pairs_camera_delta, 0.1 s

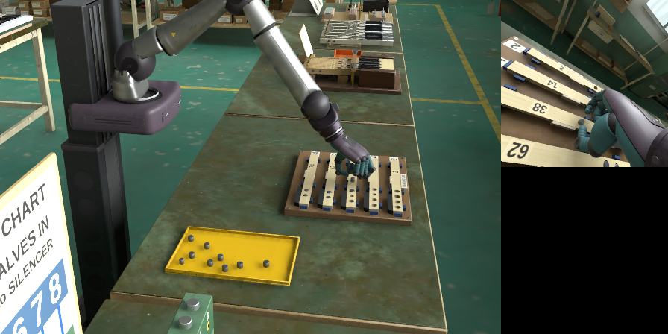R 285 34 1723, 1 91 42, 93 15 -34, 13, tips 17 27 107, 18 67 108, 6 43 74, -10 40 65, -22 39 59. Base. Camera 1621, 0 -91 -42

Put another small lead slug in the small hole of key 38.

position x=+0 y=+2 z=+1 rotation rx=+0.0 ry=+0.0 rz=+0.1 grip=-1 thumb thumb_x=+0 thumb_y=+2 thumb_z=+0 index index_x=+0 index_y=-3 index_z=+0 middle middle_x=+0 middle_y=+0 middle_z=+0 ring ring_x=+0 ring_y=+0 ring_z=+1 little little_x=+1 little_y=+0 little_z=+0
